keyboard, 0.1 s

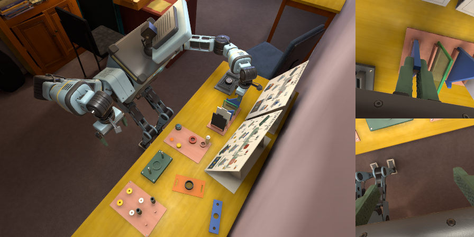R -283 779 452, 0 100 0, -58 0 -81, 110. L 369 999 822, 0 100 0, -58 0 -82, 7. Base. Camera 1112, -1 83 56, 100 1 0

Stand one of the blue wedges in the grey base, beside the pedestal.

L> a2 r8 w15 q5 x7
